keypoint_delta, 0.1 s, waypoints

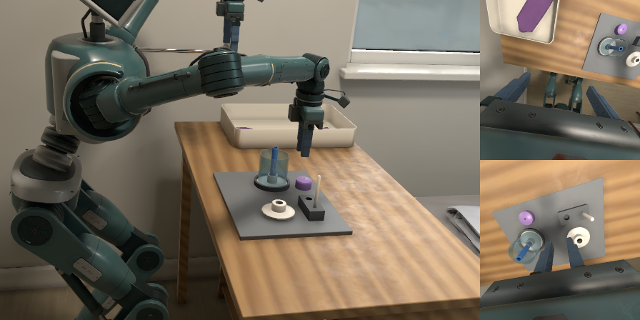R 197 525 1352, 0 100 1, 18 1 -98, 26. L -3 339 1676, 0 100 0, 19 0 -98, 110. Base. Camera 691, 3 39 92, 100 -7 0

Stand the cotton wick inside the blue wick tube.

R531513444500501498500501498 B501500500
